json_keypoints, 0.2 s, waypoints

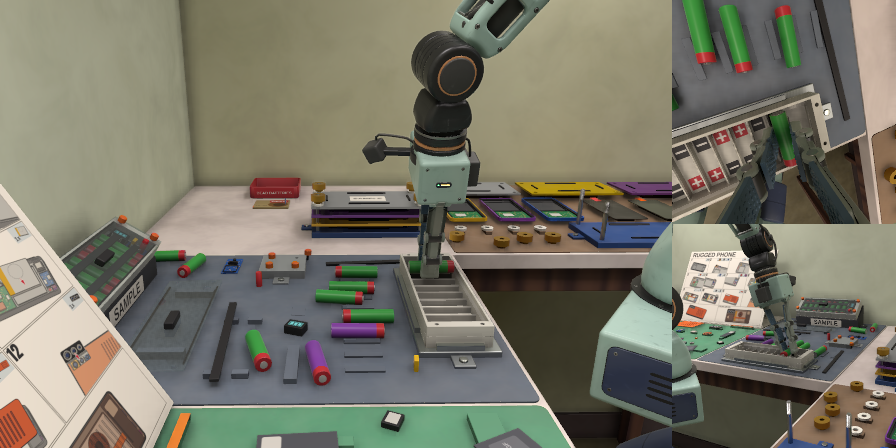R 351 80 871, 17 -25 -95, 63 -72 30, 18. Base. Camera -9 705 1146, 62 -72 -30, -76 -65 0
{"arm": {"points": [330.0, 110.1, 985.3, 339.1, 93.8, 865.3, 362.8, 66.8, 876.6]}, "base": [0.0, 0.0, 0.000]}

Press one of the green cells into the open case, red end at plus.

{"arm": {"points": [330.6, 110.7, 984.4, 334.4, 100.0, 862.1, 367.6, 62.3, 877.8]}, "base": [-0.1, 0.1, 0.000]}
